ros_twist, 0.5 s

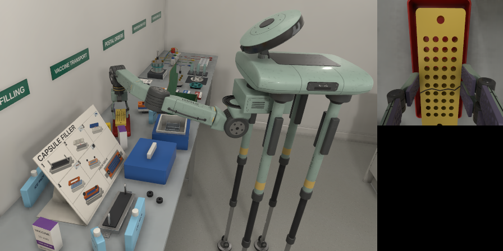R 771 -331 78, -1 0 -100, 99 10 -1, 56. Base. Camera 585 1128 820, -12 -87 -48, -99 10 6

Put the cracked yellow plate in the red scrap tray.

twist: {linear: {x: -0.003, y: 0.003, z: -0.033}, angular: {x: 0.00, y: 0.00, z: 0.00}}
gripper: {position: 0.048}
cmd_vel: {linear: {x: 0.000, y: 0.000}, angular: {z: 0.000}}
